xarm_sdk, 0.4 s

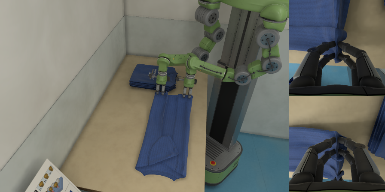R 393 -264 91, 5 0 -100, -80 -60 -3, 0, tips 19 -8 146, 18 8 147, -18 9 147, -18 -8 147. L 283 -121 91, 5 -1 -100, -80 -60 -3, 2, tips 19 9 146, 18 -9 146, -18 -10 146, -18 10 145. Base. Camera 1412 688 1130, -53 -59 -61, -74 67 1
right.set_servo_cartesian([393.0, -263.7, 90.6, -178.1, -1.7, -53.2])
right.set_gripper_position(1)
right.move_thumb(18.8, -7.7, 145.9)
right.move_index(18.4, 8.5, 146.5)
right.move_middle(-18.4, 8.5, 147.3)
right.move_ring(-18.4, -7.9, 146.9)
left.set_servo_cartesian([283.0, -121.5, 90.7, -178.2, -2.1, -53.0])
left.set_gripper_position(15)
left.move_thumb(18.7, 8.8, 145.9)
left.move_index(18.4, -9.5, 146.0)
left.move_middle(-18.4, -9.6, 145.6)
left.move_ring(-18.4, 9.6, 145.0)
base.move(0.0, 0.0, 0.0)

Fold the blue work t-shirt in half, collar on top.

right.set_servo_cartesian([393.3, -263.7, 96.8, -177.7, -2.3, -53.2])
right.set_gripper_position(4)
right.move_thumb(17.9, 17.4, 129.9)
right.move_index(18.4, -30.2, 120.5)
right.move_middle(-18.4, -31.3, 119.4)
right.move_ring(-18.4, 29.1, 121.0)
left.set_servo_cartesian([283.3, -121.2, 96.2, -178.0, -2.2, -53.0])
left.set_gripper_position(0)
left.move_thumb(18.4, -16.2, 131.2)
left.move_index(18.4, 27.1, 122.6)
left.move_middle(-18.4, 25.5, 123.3)
left.move_ring(-18.4, -23.5, 124.1)
base.move(0.1, 0.1, 0.0)
